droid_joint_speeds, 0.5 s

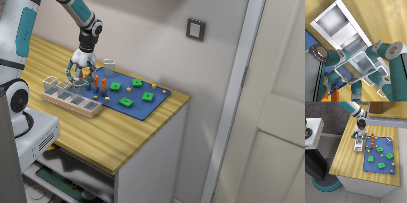R joints 0 26 111 13 51 -94, 525 44 133, -12 18 -98, 10 98 17, 40, tips 0 -30 147, 35 -11 146, 16 23 146, -16 22 146, -32 -10 146. Torso joints 739. Base. Camera -540 -638 894, 79 26 -56, 36 -93 8

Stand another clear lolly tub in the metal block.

[0.00, 0.04, 0.01, 0.01, -0.04, -0.01, 0.84, 0.000, 0.000, 0.000, 0.000, 0.000, 0.000, 0.000, 0.000, 0.000, 0.000, 0.000, 0.000, 0.000, 0.000, 0.000, 0.000, 0.000, 0.000, 0.000]
